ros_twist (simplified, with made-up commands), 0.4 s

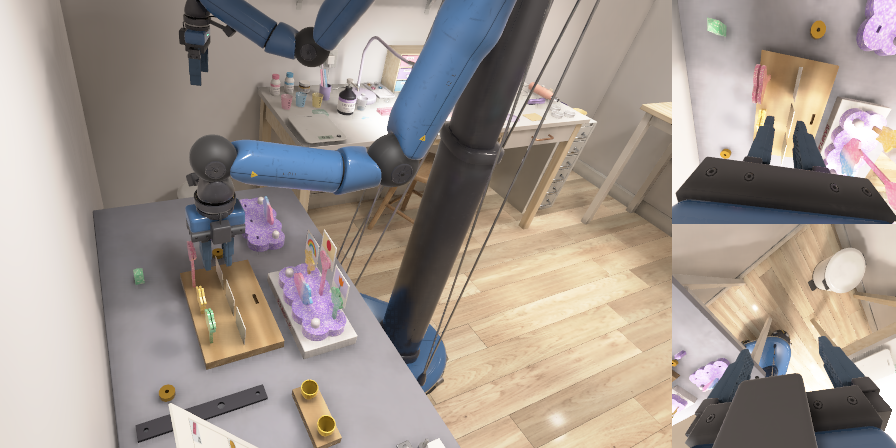R 539 -374 249, 0 0 -100, -14 -99 0, 94. L 484 256 131, -1 -1 -100, -97 -25 1, 28. Base. Camera 463 910 742, -23 -76 -61, -97 18 14

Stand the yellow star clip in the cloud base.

right_twist: {linear: {x: 0.000, y: 0.000, z: 0.000}, angular: {x: 0.00, y: 0.00, z: 0.00}}
right_gripper: {position: 0.094}
left_twist: {linear: {x: 0.065, y: 0.070, z: -0.105}, angular: {x: 0.00, y: 0.00, z: 0.00}}
left_gripper: {position: 0.028}
cmd_vel: {linear: {x: 0.000, y: 0.000}, angular: {z: 0.000}}
